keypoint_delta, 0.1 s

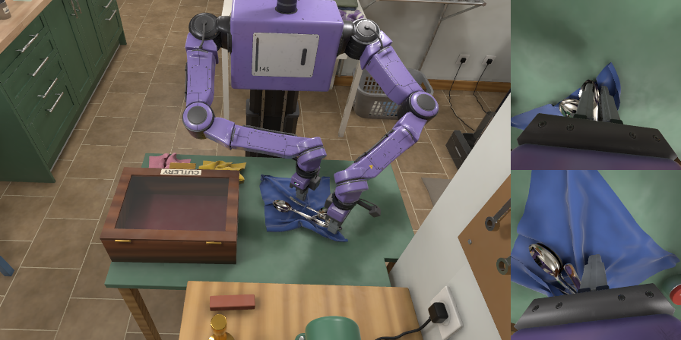R 186 918 734, 0 100 0, 62 0 79, 0. L 277 909 615, 0 100 0, -58 0 -81, 15. Base. Camera 931, 3 73 68, 100 -4 0

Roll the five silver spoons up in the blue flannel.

R500503500500500500500500500 L500500500503500504497500496 B500500500
